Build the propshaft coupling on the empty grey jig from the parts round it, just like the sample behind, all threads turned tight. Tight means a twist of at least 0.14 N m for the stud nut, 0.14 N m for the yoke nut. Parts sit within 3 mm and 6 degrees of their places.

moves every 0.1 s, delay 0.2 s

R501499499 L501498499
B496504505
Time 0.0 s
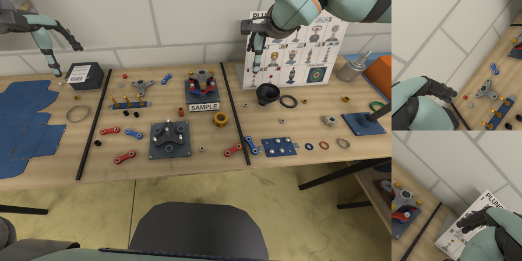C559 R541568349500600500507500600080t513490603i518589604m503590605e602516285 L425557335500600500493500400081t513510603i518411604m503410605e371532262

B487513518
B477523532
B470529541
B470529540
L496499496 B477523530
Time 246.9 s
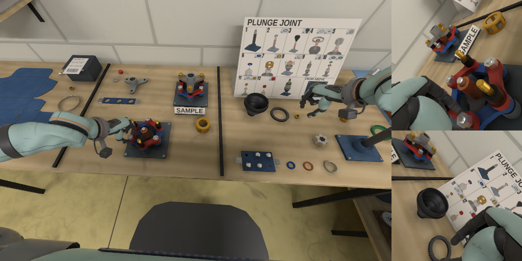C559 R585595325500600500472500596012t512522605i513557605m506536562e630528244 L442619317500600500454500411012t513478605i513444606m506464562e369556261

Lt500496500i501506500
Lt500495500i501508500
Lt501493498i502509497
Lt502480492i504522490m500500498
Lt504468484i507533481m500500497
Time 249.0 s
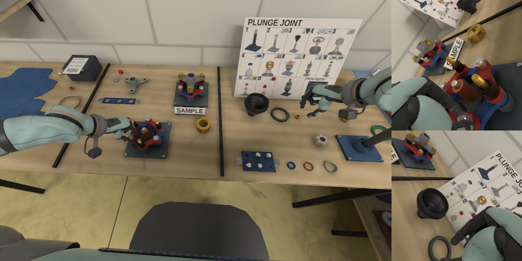C559 R585595325500600500472500596012t512522605i513557605m506536562e631528243 L442619317500600500435500424003t516472604i513449606m506462553e369551260

L504499495
hold
Lt500467481i508535478m500500499
hold
L504499495499502500500
L505499494499503500500
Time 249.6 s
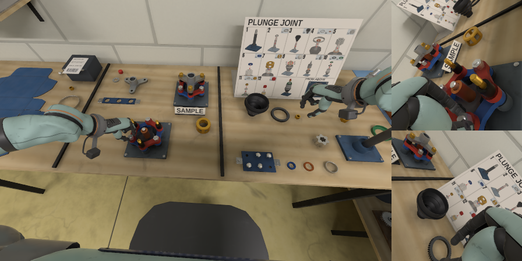C559 R585595324500600500472500596012t512522605i513557605m506536562e631528243 L443619317500600501431501427003t515472604i513449606m506462553e369551260

L506499493499504500500
hold
L500498498501502500500i506529482
Lt504475486
L498499502500500500500
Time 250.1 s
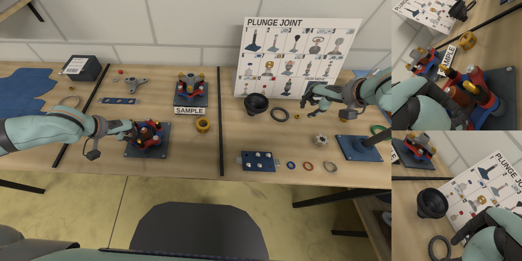C559 R585595325500600500473500596012t512522605i513557605m506536562e630528244 L444619315500600500428500430000t512463601i515458603m506463552e368551261

L498499502t500504504i499498502m499501510
Lt499503504i499499502
Lt499510503i499494501m500500506
L497494502500498500500t499515501i499488500m500499503
L496489502500495500500t498520500i499484499
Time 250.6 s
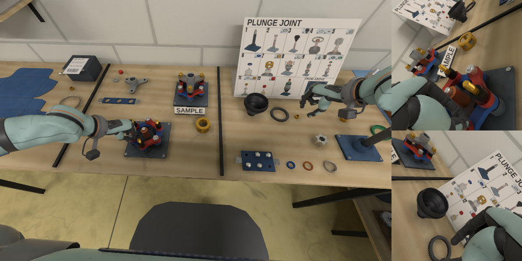C559 R585595325500600500472500596012t512522605i513557605m506536562e630528244 L444619315500600500428500431000t514465604i514454606m505464561e368551262

L495491503500493500500t497518499i499486499
L495495503500493500500t499507500i500494500
Lt500499500
L500498500501499500500i500502500
Li500502500
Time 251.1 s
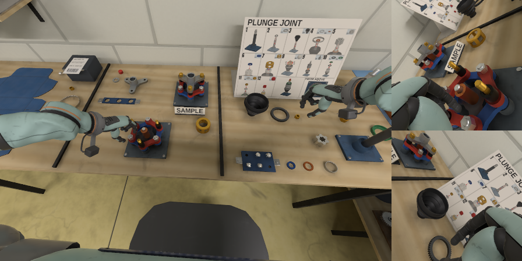C559 R585595325500600500472500596012t512522605i513557605m506536562e631528244 L442616317500600500435500424021t512485604i513439605m505463562e368549261

hold
L500500499
L500505499
L500510499
L499507499
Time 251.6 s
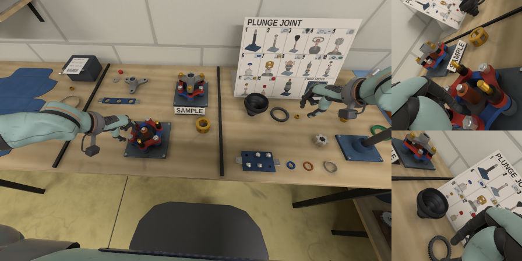C559 R585595325500600500472500596012t512522605i513557605m506536562e631528244 L442616317500600500435500424017t513481604i513440605m505463562e368550261

hold
hold
hold
Lt500496500i500504500
hold
Lt500496500i500504500
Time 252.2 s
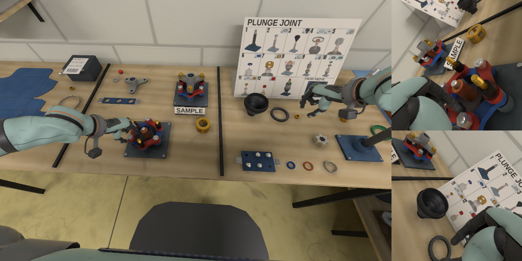C559 R585595325500600500472500596012t512522605i513557605m506536562e631528244 L442619317500600500435500424016t513481604i513441605m505463562e368551261

Lt500496500i500505500
Lt500496500
Lt500496500i500505500
Lt500496500i499500500
Lt499500500i500502500
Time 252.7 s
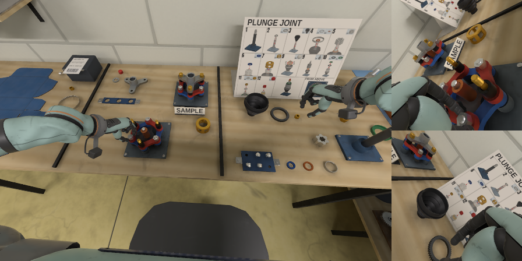C559 R585595325500600500472500596012t512522605i513557605m506536562e631528244 L442619317500600500435500424007t513474605i513446606m505463562e368551261

Lt501485495i503516494m500500499
L500499499t503471487i506530485m500500497
Lt505462478i508537476
Lm500500497
Li508536476m500500497
hold
Lm500500497
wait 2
L502498498499502500500m500500498
L504498497499504501500
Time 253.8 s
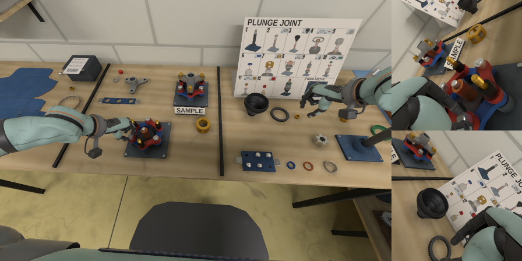C559 R585595325500600500472500596012t512522605i513557605m506536562e631528244 L442619317501600500435501424003t514472604i513449605m505463556e368551261

L504498496500504501500
L505498495500504500500m500499498
hold
hold
L504498495500507499500
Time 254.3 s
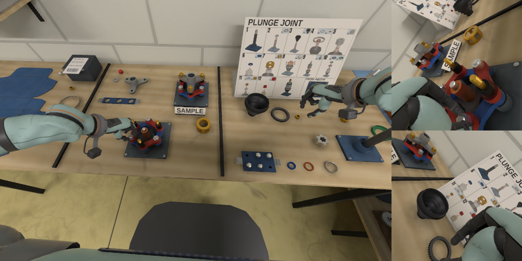C559 R585595325500600500472500596012t512522605i513557605m506536562e631528243 L443619316500600500431500427004t514472604i513449605m505462553e369551261

L504498495500512499500
L504498496500509500500
Lt503470481i506530479
Lt501478486
Lt495510506i499492503m500502510
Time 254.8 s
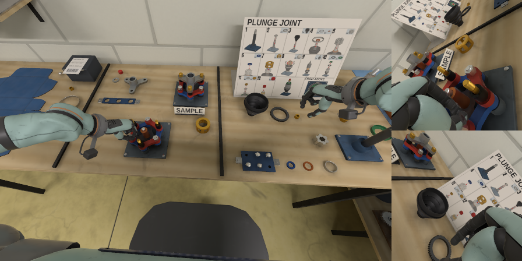C559 R585595325500600500472500596012t512522605i513557605m506536562e630528244 L444618316500600500423500436000t518458599i514457602m505462553e368550262

Lt494507505
Lt494505504i499493502
Lt496501501i500502500
L498498500t497496498i501509497m500499500
L498493500500499500500t496502499i500503498
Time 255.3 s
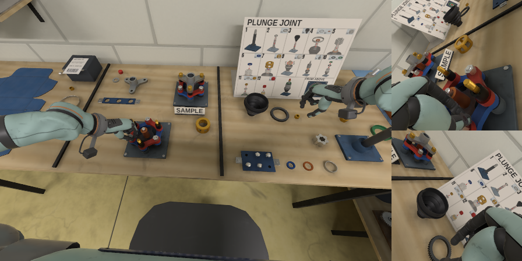C559 R585595325500600500472500596012t512522605i513557605m506536562e630528244 L444619316500600500423500436000t517463604i513450605m505464562e369550262

L497490501501497499500t496513501i499493500
L496492502502495499500t496518502i499487502m500500501
L496495502502494498500t495517502i499488502
L496497502502494498500t498510501
L497499501502495498500t500504500
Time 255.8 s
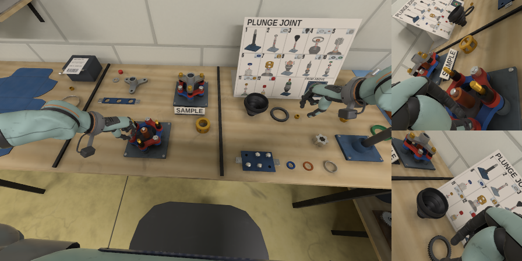C559 R585595325500600500472500596012t512522605i513557605m506536562e630528244 L443616317502600501427502432007t514474604i513445605m506463562e368548260

Lt500501500
hold
hold
L500504499
L500509499
